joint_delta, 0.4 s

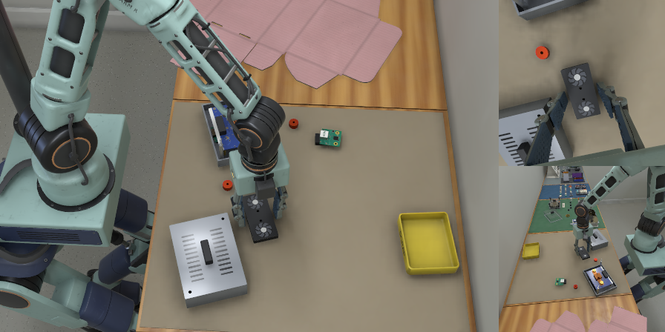R joints -38 18 -48 129 20 41 -132, 386 -33 24, 0 0 -100, 95 30 0, 61. Torso joints 238. Base. Camera 417 -712 1176, -4 56 -82, 100 6 -1

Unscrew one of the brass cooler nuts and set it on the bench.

R435459467497452530619461 B500500500
